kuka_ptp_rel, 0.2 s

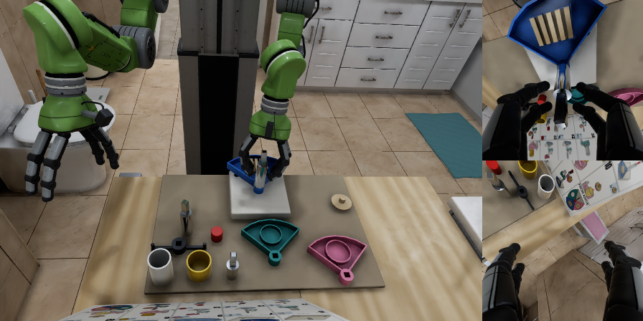R joints 8 -8 55 79 50 -135 70, 556 -266 1052, 34 -5 -94, 82 -47 32, 126, tips 18 -74 147, 18 74 147, -18 74 147, -18 -74 147. L joints -14 -13 18 116 48 -129 -43, 439 98 948, 29 -10 -95, 26 97 -3, 40, tips 18 28 147, 18 -28 147, -18 -25 145, -18 25 146. Torso joints 805. Base. Camera 985 -21 1497, -72 9 -68, 6 100 7

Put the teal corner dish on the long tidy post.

L: GRIP(40.3)
L: SET_ring({ring_x 0.0, ring_y 1.3, ring_z 0.8})
